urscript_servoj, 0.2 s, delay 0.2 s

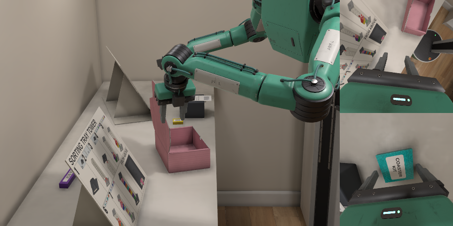R joints -31 52 25 80 60 -75 -18, 278 -731 37, -1 0 -100, -10 -99 0, 110. L joints 54 41 -54 97 81 -87 -44, 599 181 271, -2 -38 -93, -100 0 2, 50. Torso joints 810. Base. Camera 1017 1600 812, -26 -90 -34, -96 29 -3
servoj([-0.5424, 0.9083, 0.4401, 1.3971, 1.0403, -1.3063, -0.3180]) # right
rq_move(0) # right
servoj([0.9349, 0.7212, -0.9385, 1.6944, 1.4094, -1.5184, -0.7725]) # left
rq_move(139) # left
set_torso([0.810])
set_base([0.000, 0.000, 0.0000])

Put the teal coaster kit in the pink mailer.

servoj([-0.4973, 0.8933, 0.3892, 1.3415, 1.0258, -1.2727, -0.3390]) # right
rq_move(6) # right
set_base([0.000, 0.000, 0.0001])
